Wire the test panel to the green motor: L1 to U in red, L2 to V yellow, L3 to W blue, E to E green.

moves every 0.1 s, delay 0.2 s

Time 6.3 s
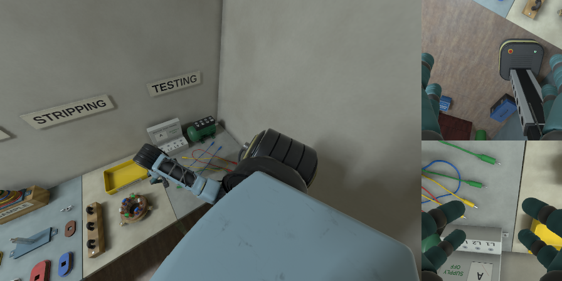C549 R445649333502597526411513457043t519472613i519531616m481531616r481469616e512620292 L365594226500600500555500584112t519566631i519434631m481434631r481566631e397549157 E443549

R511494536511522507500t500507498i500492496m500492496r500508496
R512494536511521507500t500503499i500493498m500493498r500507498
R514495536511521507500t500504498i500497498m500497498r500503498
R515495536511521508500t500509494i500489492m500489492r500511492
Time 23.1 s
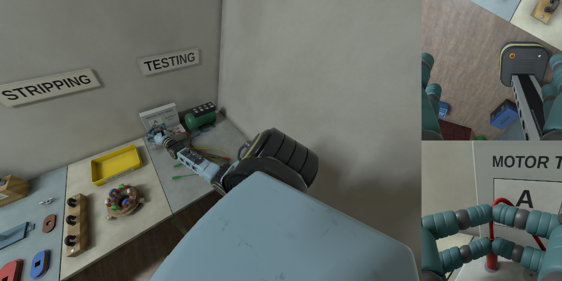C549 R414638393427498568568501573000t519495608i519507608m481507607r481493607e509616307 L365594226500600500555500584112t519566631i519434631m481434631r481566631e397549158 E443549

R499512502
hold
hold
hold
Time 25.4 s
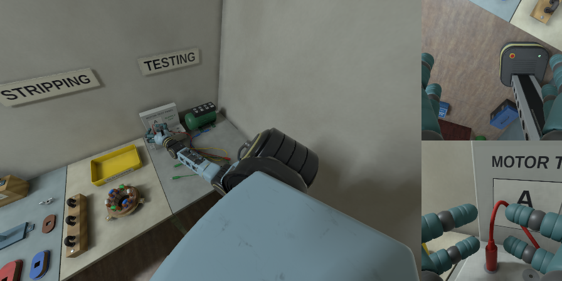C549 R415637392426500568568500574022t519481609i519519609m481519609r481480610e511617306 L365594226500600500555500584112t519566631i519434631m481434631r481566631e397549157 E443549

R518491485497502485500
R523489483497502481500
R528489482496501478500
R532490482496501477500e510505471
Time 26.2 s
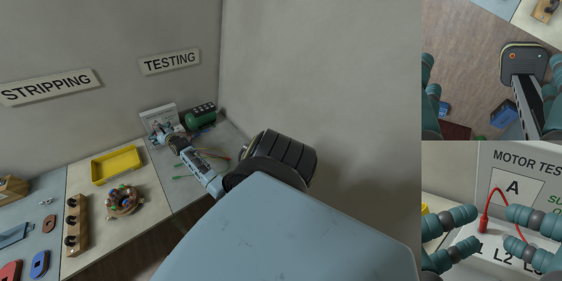C549 R429633382434533568565479573022t519481609i519519609m481519609r481481610e517621288 L365594226500600500555500584112t519566631i519434631m481434631r481566631e397549157 E443549

R540496484492498477500
R542498485491498477500
R544499486490497477500
R546502487489497478500e518500513
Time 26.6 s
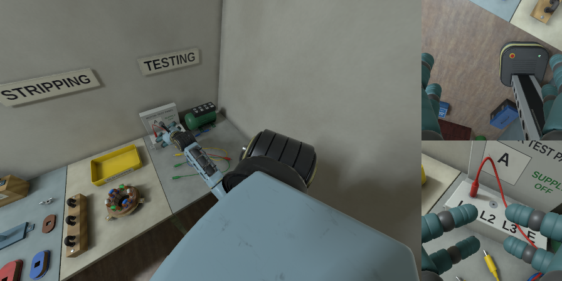C549 R442632377445554563557469576022t519481609i519519609m481519609r481481610e522621287 L365594226500600500555500584112t519566631i519434631m481434631r481566631e397549157 E443549

R548504488488496478500
R550506489487496479500
R552509490486496479500
R554512491485496480500
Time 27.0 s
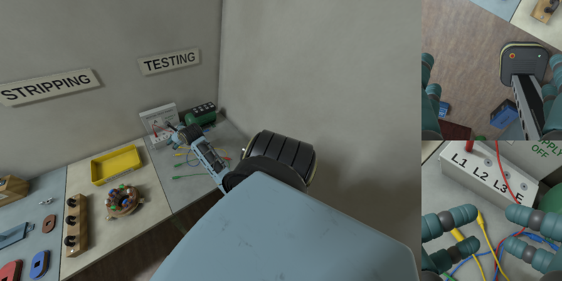C549 R455633373456571555548467581022t519481609i519519609m481519609r481481610e528621290 L365593226500600500555500584112t519566631i519434631m481434631r481566631e397549157 E443549

R556515491484496480500
R558518492483497481500
R559521492482497482500
R559525493482498483500
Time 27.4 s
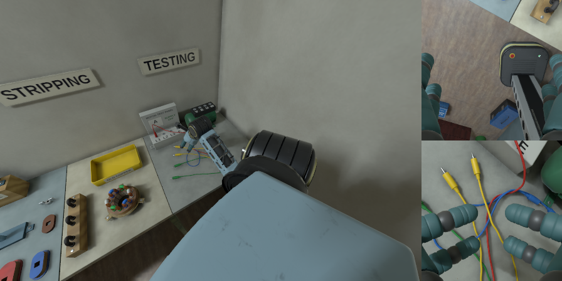C549 R475638369473588539536472589022t519481609i519519609m481519609r481481610e534620294 L365593226500600500555500584112t519566631i519434631m481434631r481566631e397549157 E443549

R557528494482499485500
R552530494482500487500
R547530494483501489500
R540529494485502491500
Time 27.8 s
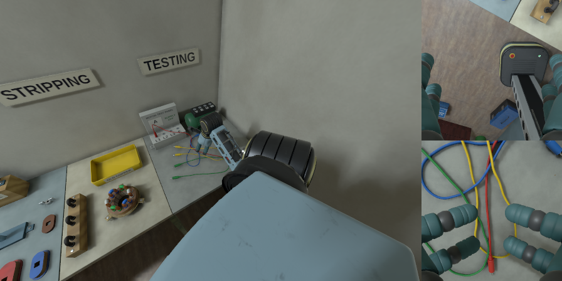C549 R493646367489597520530484594022t519481609i519519609m481519609r481481610e540619296 L365593226500600500555500584112t519566631i519434631m481434631r481566631e397549157 E443549

R533527495488502493500
R527523495490502495500
R521519496492502496500
R515514497494502497500
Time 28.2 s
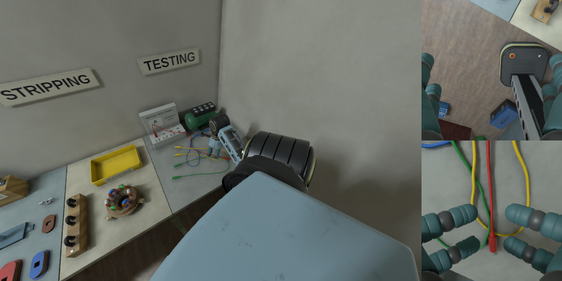C549 R505655365497600505531496595022t519481609i519519609m481519609r481481610e543618297 L365593226500600500555500584112t519566631i519434631m481434631r481566631e397549157 E443549

R509509498
hold
hold
hold
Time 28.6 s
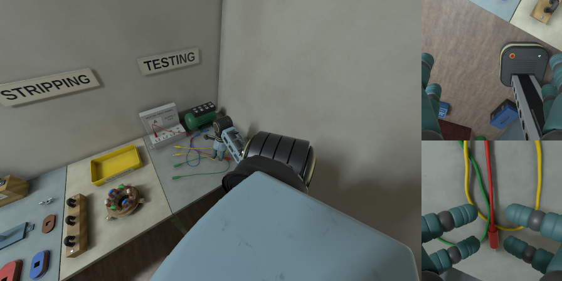C549 R508659364500600500533500595022t519481609i519519609m481519609r481481610e543617297 L365593226500600500555500584112t519566631i519434631m481434631r481566631e397549157 E443549

hold
R508502498500499500500
R515504496500498500500
R521506495500497500500
R524507494501497500500e517495490
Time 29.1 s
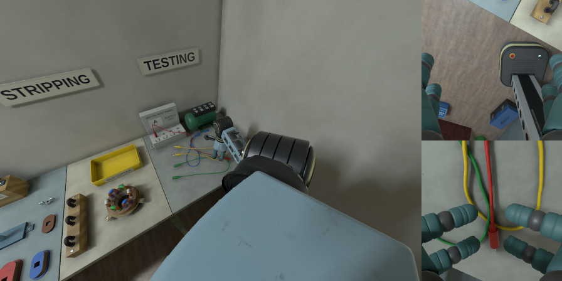C549 R510660363500600500532500595022t519481609i519519609m481519609r481481610e544617296 L365593226500600500555500584112t519566631i519434631m481434631r481566631e397549157 E443549

R525508494501497500500
R525509494500497500500
R525510495500497500500
R524511495500497500500
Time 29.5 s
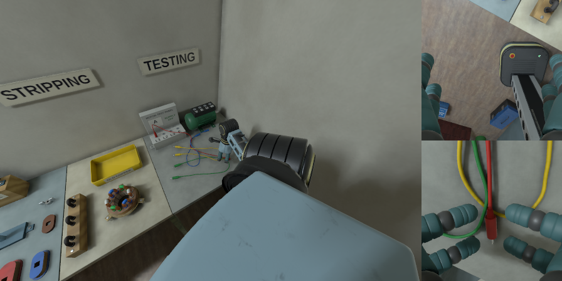C549 R518663362500600500529500596022t519481609i519519609m481519609r481481610e550616292 L365593226500600500555500584112t519566631i519434631m481434631r481566631e397549157 E443549

R524510495500497500500
R523509495500497500500
R517508495
R510507497
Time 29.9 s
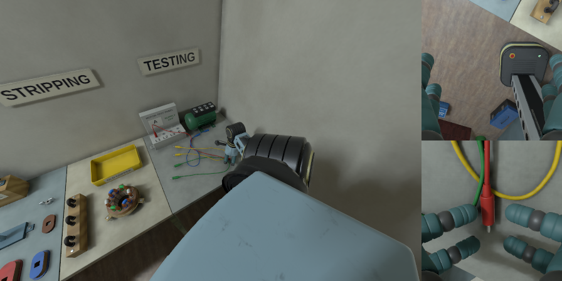C549 R524666360500600500526500597022t519481609i519519609m481519609r481481610e553615289 L365594226500600500555500584112t519566631i519434631m481434631r481566631e397549157 E443549

R502505499
R496503501
R488501503
R482500504
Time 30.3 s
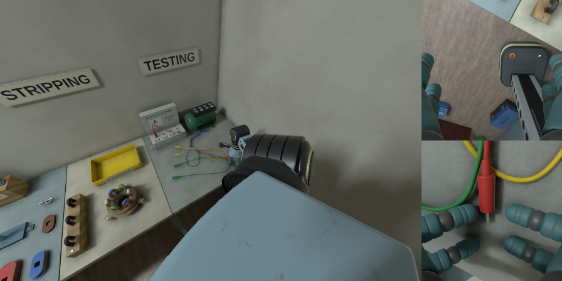C549 R527668360500600500524500597022t519481609i519519609m481519609r481481610e554614288 L365594226500600500555500584112t519566631i519434631m481434631r481566631e397549157 E443549

R478500505
R476500506
R476500506r500500499
R475500506m500500499
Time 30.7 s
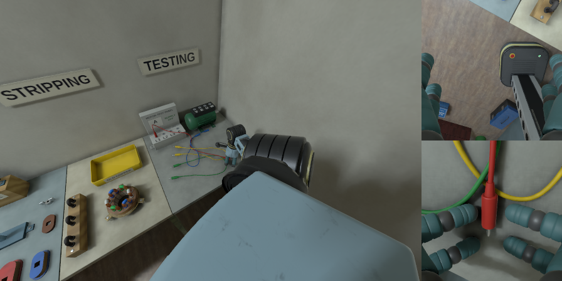C549 R520668361500600500525500597022t519481609i519519609m481519609r481481609e551616291 L365594226500600500555500584112t519566631i519434631m481434631r481566631e397549158 E443549

R475502506
R477503506
R483503504
Rm500500501r500500501
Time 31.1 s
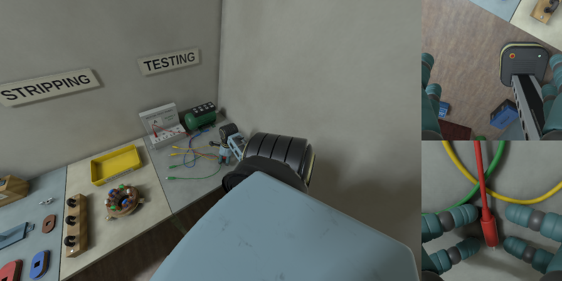C549 R513668363500600500524500597021t519481609i519519609m481519609r481481609e546617295 L365594226500600500555500584112t519566631i519434631m481434631r481566631e397549157 E443549

hold
Rt500499501i500501501
hold
Rm500501501
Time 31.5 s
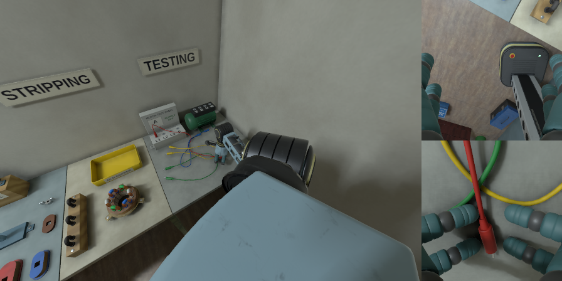C549 R510668364500600500525500597021t519482608i519519608m481518609r481481608e545617296 L365594226500600500555500584112t519566631i519434631m481434631r481566631e397549158 E443549

R500502499500499500500
R494501499500496500500t500498501
R487500499500492500500i500501501
R482499498500489500500i500501502r500499502
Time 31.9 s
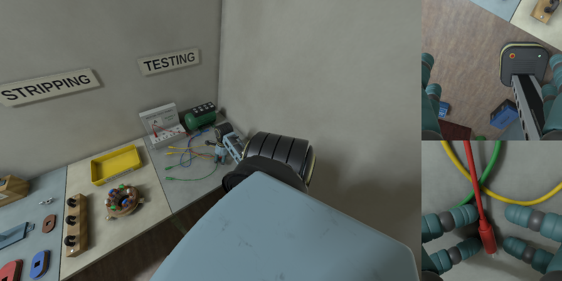C549 R510668364500600500524500597021t519482609i519519609m481519609r481482609e545617297 L365594226500600500555500584112t519566631i519434631m481434631r481566631e397549158 E443549

R481500498500489500500t500499501m500501501
R486501498500491500500t500499501i500501501r500499501
R492503499t500501500
R497504499
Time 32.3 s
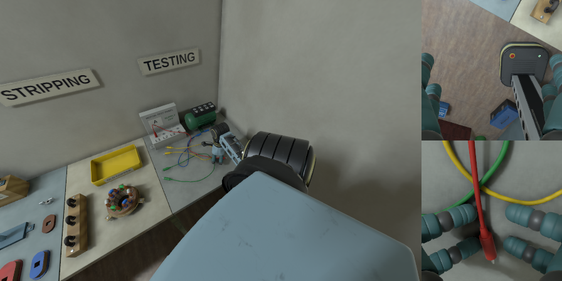C549 R504668364500600500512500599023t519480609i519519610m481519610r481481610e544617298 L365594226500600500555500584112t519566631i519434631m481434631r481566631e397549157 E443549

hold
Rm500500499
hold
Rr500498501
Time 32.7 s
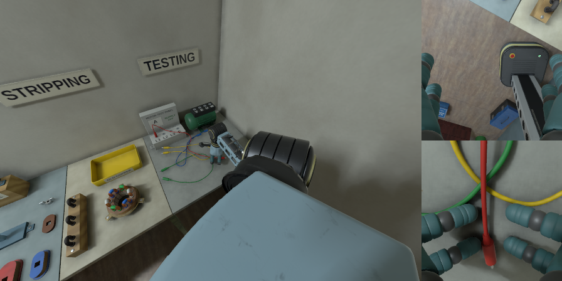C549 R503668364500600501510499599022t519481609i519519609m481519609r481481609e543617299 L365594226500600500555500584112t519566631i519434631m481434631r481566631e397549158 E443549

hold
hold
R498501500m500500501
R496500500i500500501
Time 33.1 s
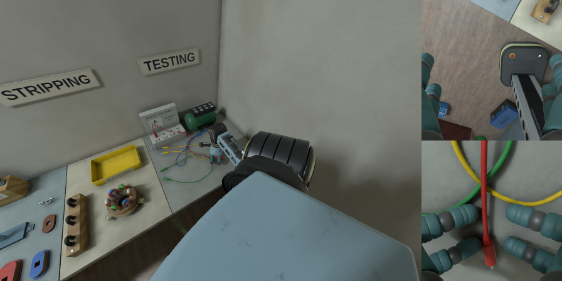C549 R503668364500600500510500599022t519481609i519519609m481519609r481481609e543617299 L364594226500600500555500584112t519566631i519434631m481434631r481566631e397549158 E443549

R496501500
R497503500t500499501
hold
hold
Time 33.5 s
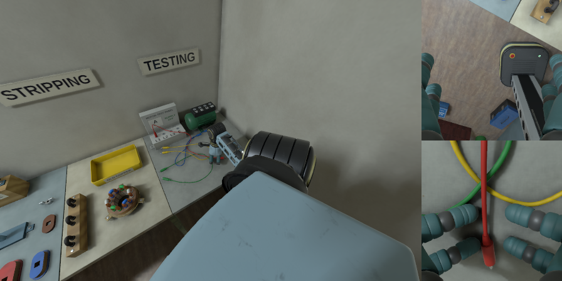C549 R502668364500600500510500599022t519481609i519519609m481519609r481481609e543617299 L365594226500600500555500584112t519566631i519434631m481434631r481566631e397549158 E443549

Ri500501501
hold
hold
R497503500t500505500i500495500m500495500r500505500
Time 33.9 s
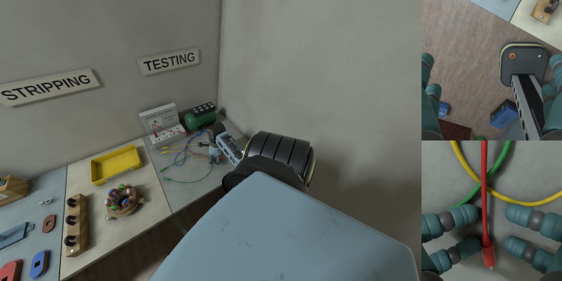C549 R501668364500600500510500599022t519481609i519519609m481519609r481481609e542617300 L365594226500600500555500584112t519566631i519434631m481434631r481566631e397549158 E443549

R495503500
R495503500t500505500i500495500m500495500
Rt500505500i500495500m500495500r500505500
Rt500504501i500496501m500495501r500504501
Rt500504501i500496501r500504501
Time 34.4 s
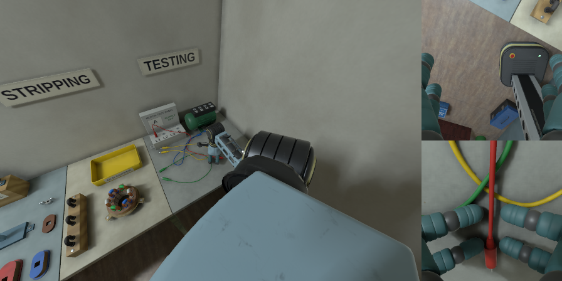C549 R500668364500600500510500599012t519487608i519514608m481514609r481485608e542617300 L365594226500600500555500584112t519566631i519434631m481434631r481566631e397549158 E443549

Rt500504501i500496501m500495501r500504501
Rt500505500i500495500m500495500
Rt500505500i500495500m500501500r500499500
Rt500505500i500499500
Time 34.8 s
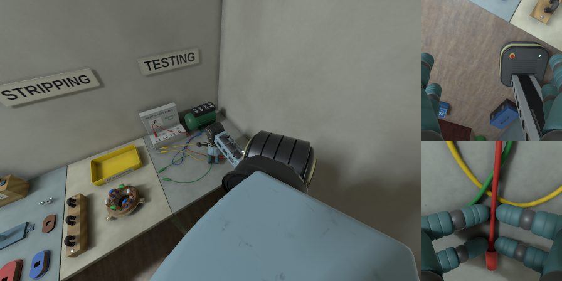C549 R500668364500600501510499599002t519492609i519510609m481509609r481489609e542617300 L365594226500600500555500584112t519566631i519434631m481434631r481566631e397549158 E443549

Rt500502498i500497498m500497498r500503498
Rt500505495i500492494m500490494r500509494
Rt500507493i500486490m500486490r500514490
Rt500509493i500485489m500486489r500514489
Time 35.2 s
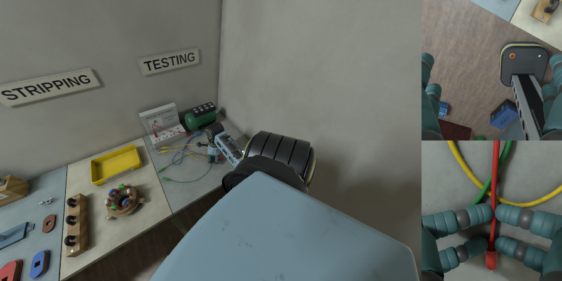C549 R500668364500600501510499599000t519494609i519510609m481509609r481490609e542617300 L365594226500600500555500584112t519566631i519434631m481434631r481566631e397549158 E443549

Ri500486490r500513490
hold
hold
R501501499
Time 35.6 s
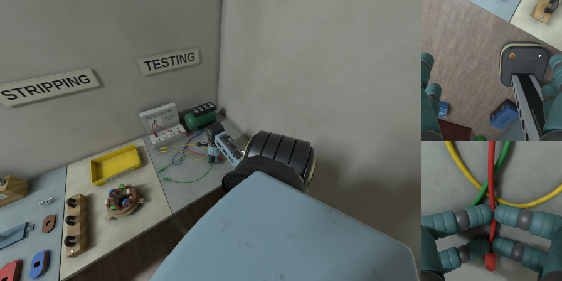C549 R500668364500600501510499599000t519494608i519509608m481507608r481491608e542617300 L365594226500600500555500584112t519566631i519434631m481434631r481566631e397549157 E443549

R501496499
R501490499
R502482499t500508494i500487491
R502477499t500507494i500488491m500490492r500510493
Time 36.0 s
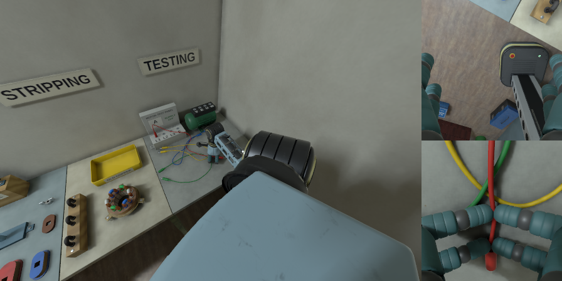C549 R500668364500600500510500599000t519494608i519509608m481506607r481492607e542617300 L365594226500600500555500584112t519566631i519434631m481434631r481566631e397549157 E443549

R501480499t500508494m500489492
Rt500508493i500487490m500489491r500511491
Rm500488491
R501498500
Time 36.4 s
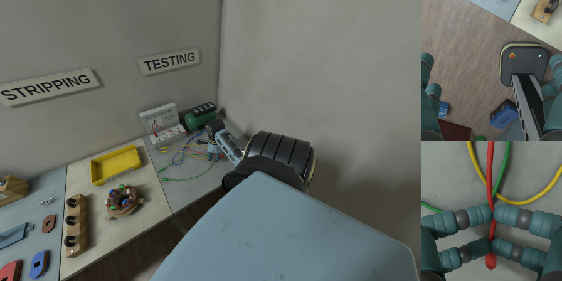C549 R500662364500600500510500599000t519494609i519509608m481506608r481492607e542617300 L365593226500600500555500584112t519566631i519434631m481434631r481566631e397549157 E443549

hold
Rr500512491
hold
hold
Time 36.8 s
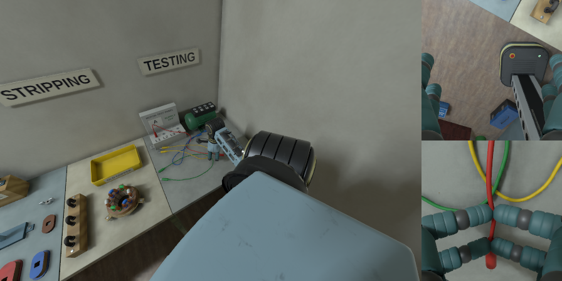C549 R500661364500600500510500599000t519494609i519509608m481506608r481492608e542617301 L365593226500600500555500584112t519566631i519434631m481434631r481566631e397549157 E443549

hold
hold
hold
hold
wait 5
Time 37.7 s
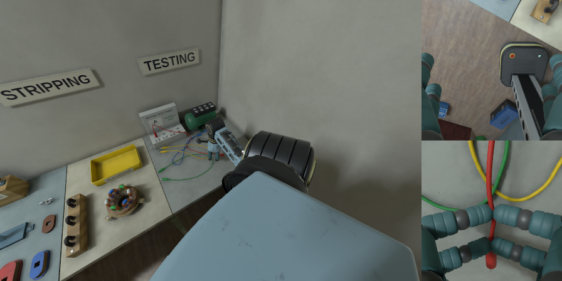C549 R500661364500600500510500599000t519494608i519509608m481506608r481492608e542617301 L365594226500600500555500584112t519566631i519434631m481434631r481566631e397549157 E443549

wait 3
R500493506503502503500
R499486513507505507500
R499478521510507510500
R499473527512508512500
R498467533512508514500
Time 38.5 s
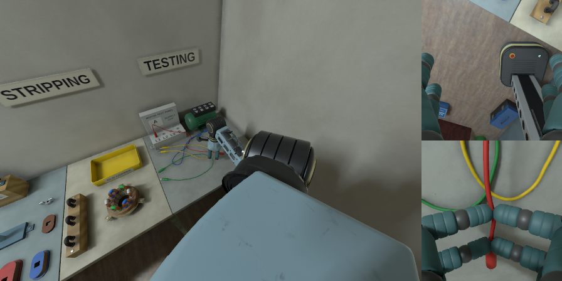C549 R499657367495600506514495599000t519494608i519509608m481506608r481492608e542617300 L365594226500600500555500584112t519566631i519434631m481434631r481566631e397549157 E443549

R498462538513509516500
R498459543514509518500
R498457546514510519500
R498455548514509520500
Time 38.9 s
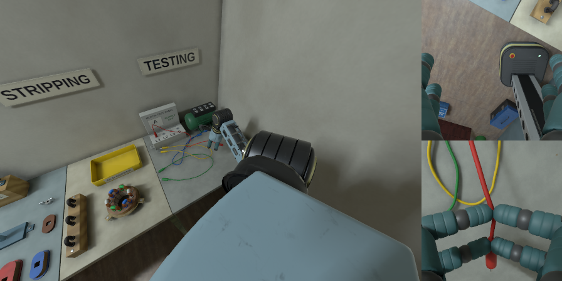C549 R498646379479596520525485596000t519494609i519509608m481506608r481492608e540617302 L365594226500600500555500584112t519566631i519434631m481434631r481566631e397549157 E443549

R498455549513509520500
R498456548513508521500
R497458548513508521500
R496461546513508522500
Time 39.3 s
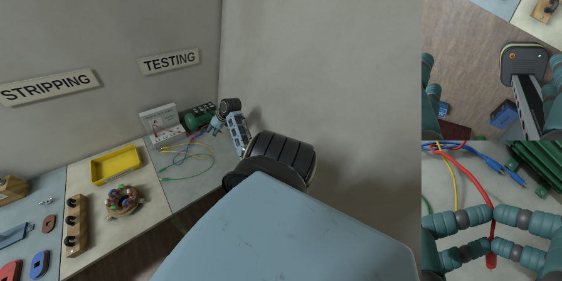C549 R497632395462585536539479590000t519494609i519509608m481506608r481492608e536616308 L365593226500600500555500584112t519566631i519434631m481434631r481566631e397549157 E443549

R496463545512508522500
R495466543512507522500
R495469542511506523500
R494473540511506523500
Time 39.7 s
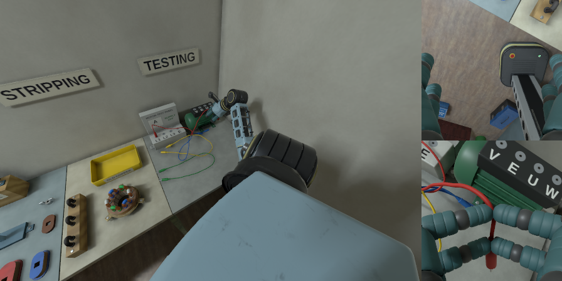C549 R495620410447569550551479583000t519494609i519509608m481506608r481492608e531614314 L365593226500600500555500584112t519566631i519434631m481434631r481566631e397549157 E443549

R493476537511505523500
R492480535511505523500
R491483532511505524500
R491487529511504524500
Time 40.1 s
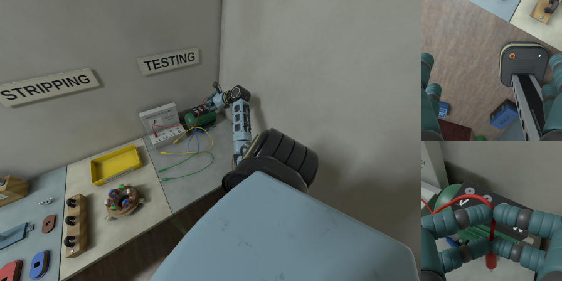C549 R492610425434544561561485578000t519494609i519509608m481506608r481492608e525612319 L365593226500600500555500584112t519566631i519434631m481434631r481566631e397549157 E443549

R490491526510503524500
R489496523510503524500
R489499520510502523500
R490502516509502520500
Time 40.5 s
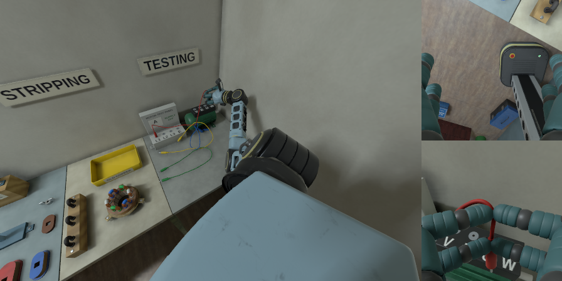C549 R488607434427518566566494574000t519494609i519509608m481506608r481492608e520610322 L365593226500600500555500584112t519566631i519434631m481434631r481566631e397549157 E443549

R492503512507502516500
R494502506504501511500
hold
hold
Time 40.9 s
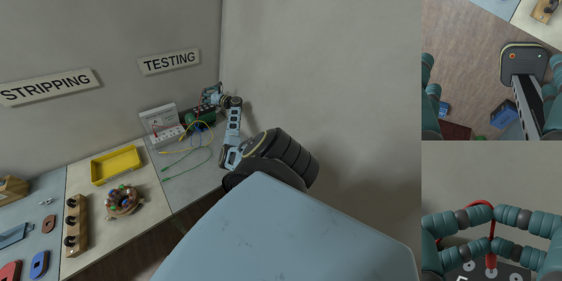C549 R486608437427502568568499573000t519494609i519509608m481506608r481492608e515608324 L365593226500600500555500584112t519566631i519434631m481434631r481566631e397549157 E443549

hold
hold
hold
hold
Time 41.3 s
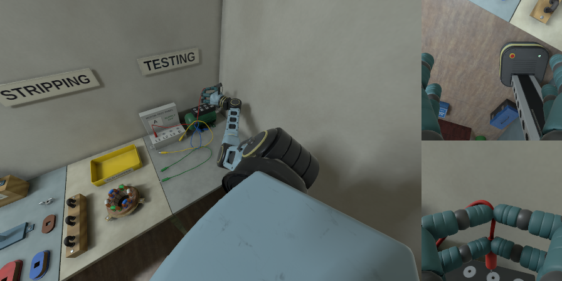C549 R485608438427500568568500573000t519494609i519509608m481506608r481492608e515608324 L365593226500600500555500584112t519566631i519434631m481434631r481566631e397549157 E443549

hold
hold
hold
hold
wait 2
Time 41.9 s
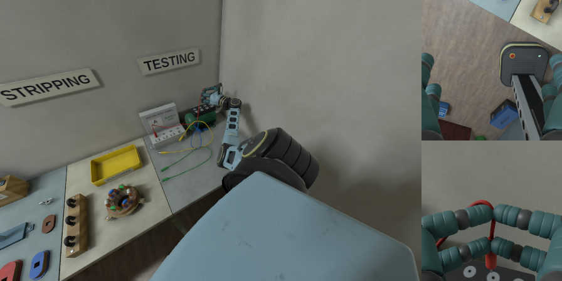C549 R485608438427500568568500573000t519494609i519509608m481506608r481492608e515608324 L365593226500600500555500584112t519566631i519434631m481434631r481566631e397549157 E443549

hold
hold
hold
hold
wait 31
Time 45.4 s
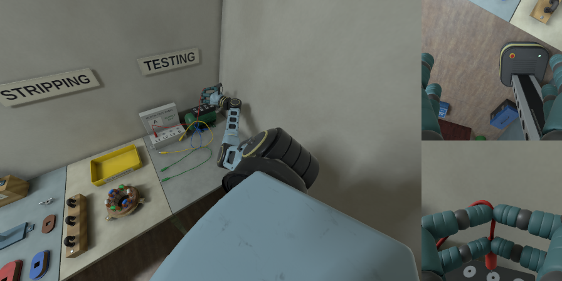C549 R485608438427500568568500573000t519494609i519508608m481506608r481492608e515608324 L365593226500600500555500584112t519566631i519434631m481434631r481566631e397549157 E443549

R500506501502500501500
R500513502503500501500
R500515502
R500512501
R500508501
R499506501
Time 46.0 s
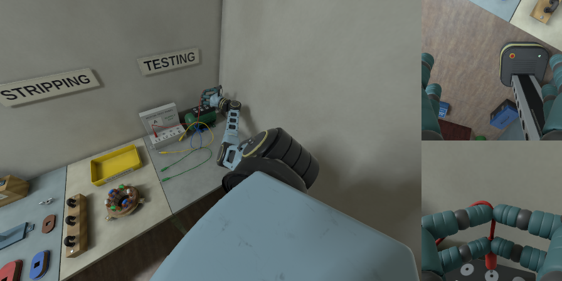C549 R485611438427498568568499573000t519494609i519508608m481506608r481492608e515607325 L365593226500600500555500584112t519566631i519434631m481434631r481566631e397549157 E443549

R498506501
R498505501
R499504501
R500503500
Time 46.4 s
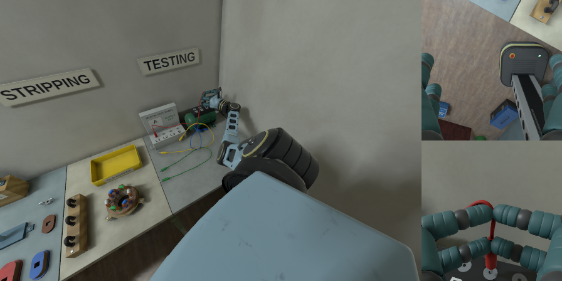C549 R484614439427498568568499573000t519494609i519508608m481506608r481492608e515606326 L365593226500600500555500584112t519566631i519434631m481434631r481566631e397549157 E443549

R501503499
R502503498
hold
hold
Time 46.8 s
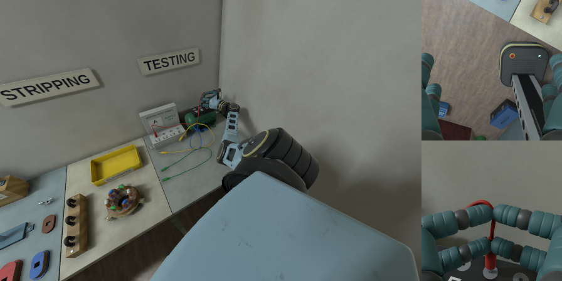C549 R484615439427498568568499573000t519494609i519508608m481506608r481492608e515606327 L365593226500600500555500584112t519566631i519434631m481434631r481566631e397549157 E443549

hold
hold
hold
R501504500
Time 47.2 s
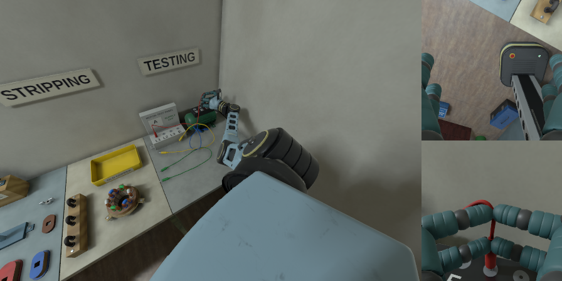C549 R484615439427498568568499573000t519494609i519508608m481506608r481492608e515606327 L365594226500600500555500584112t519566631i519434631m481434631r481566631e397549157 E443549

R501508500
R500512500
R500515500
R500516500500500500500
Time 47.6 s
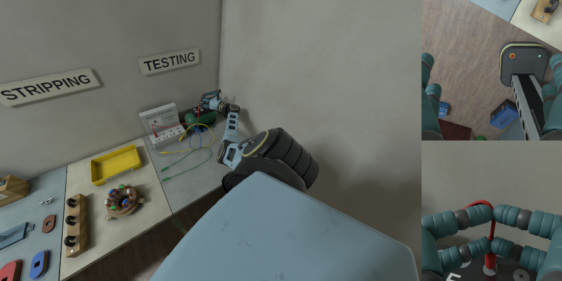C549 R484616439427497568568499573000t519494609i519508608m481506608r481492608e515606327 L365594226500600500555500584112t519566631i519434631m481434631r481566631e397549157 E443549

R499515502
hold
R498512503
hold
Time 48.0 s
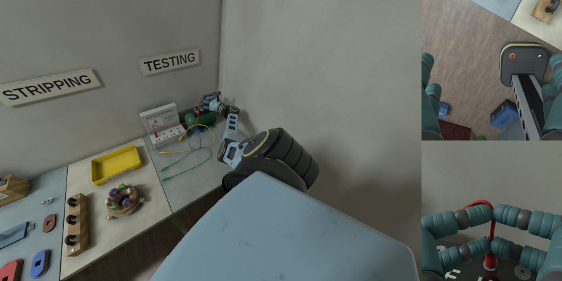C549 R484618441427497568568498573000t519494609i519508608m481506608r481492608e515605330 L365594227500600500555499584112t519566631i519434631m481434631r481566631e397549159 E443549

hold
hold
R499507503
R500502502
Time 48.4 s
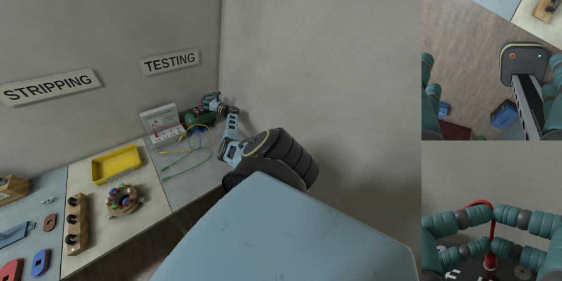C549 R484618441427497568568499573000t519494608i519508608m481506608r481492608e515605331 L365594227500600500555499584112t519566631i519434631m481434631r481566631e396549160 E443549

R500500502
R500498502
R500497501
hold
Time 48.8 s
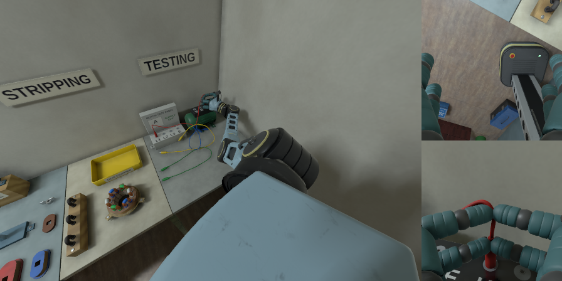C549 R484618440427498568568499573000t519494609i519508608m481506608r481492608e515606328 L365594226500600500555500584112t519566631i519434631m481434631r481566631e397549158 E443549

hold
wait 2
Rt500507494i500489491m500490492r500510492
Rt500499497i500497496m500499496r500502496
Rt500490500i500507500m500509500r500492500
